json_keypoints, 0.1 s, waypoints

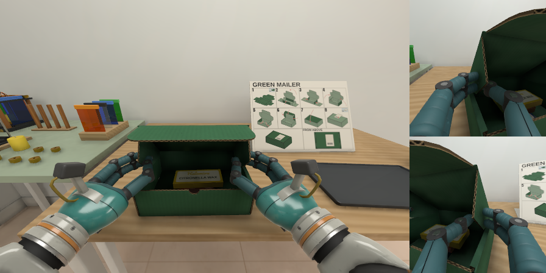R 462 -88 888, 93 36 5, 36 -93 -1, 16, tips 0 -16 146, 12 16 147, -12 18 147. L 460 136 890, 96 -28 7, -28 -96 1, 0, tips 0 9 146, 12 -6 146, -12 -6 146. Base. Head 0 24. Camera 201 0 1064, 92 0 -40, 0 -100 0
{"right": {"points": [350.4, -131.0, 881.7, 455.7, -71.1, 887.7, 468.7, -104.6, 887.5], "thumb": [0.0, -15.7, 145.5], "index": [11.5, 16.4, 147.1], "middle": [-11.5, 18.1, 147.0]}, "left": {"points": [344.5, 169.3, 882.7, 456.8, 126.6, 890.6, 462.3, 145.8, 890.4], "thumb": [0.0, 8.6, 145.5], "index": [11.5, -5.7, 145.9], "middle": [-11.5, -6.3, 145.5]}, "base": [0.0, 0.0, 0.000], "head": [-0.002, 0.414]}

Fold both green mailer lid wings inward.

{"right": {"points": [333.7, -131.7, 882.1, 439.4, -72.7, 888.2, 451.6, -104.3, 887.9], "thumb": [0.0, -15.9, 145.5], "index": [11.5, 14.8, 146.9], "middle": [-11.5, 15.0, 146.4]}, "left": {"points": [344.4, 169.5, 882.1, 456.4, 125.9, 889.3, 462.2, 145.6, 888.8], "thumb": [0.0, -18.0, 128.8], "index": [11.5, 13.0, 136.9], "middle": [-11.5, 9.1, 138.9]}, "base": [-0.3, 0.5, 0.000], "head": [-0.013, 0.414]}
